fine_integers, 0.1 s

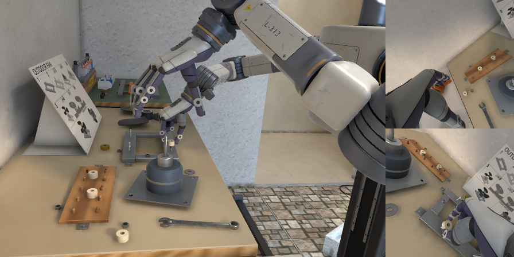R 520 -210 51, 0 0 -100, 99 15 0, 9, tips 15 30 125, 15 63 126, 7 45 62, -10 42 56, -22 42 51. L 567 187 258, 0 0 -100, -100 0 0, 96, tips 15 12 123, 21 -106 124, 4 -106 125, -13 -107 122, -28 -104 102. Base. Camera 625 777 414, -16 -94 -31, -99 15 6
52013,-21033,5123,-20474,-23822,13,949,1490,2951,12461,1510,6315,12567,688,4485,6225,-1005,4217,5608,-2190,4185,5093,56696,18661,25791,22212,-22208,-1,9600,1511,1200,12309,2107,-10566,12423,400,-10620,12530,-1251,-10690,12154,-2811,-10439,10221,0,0,0

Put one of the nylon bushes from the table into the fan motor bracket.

52015,-21033,4523,-20484,-23821,8,0,1616,3975,12242,1617,5349,12286,686,4493,6226,-1055,4170,5670,-2153,4185,5087,56689,18649,25793,22207,-22211,3,9600,1511,1200,12309,2106,-10566,12423,400,-10620,12530,-1251,-10690,12154,-2811,-10439,10221,0,0,0
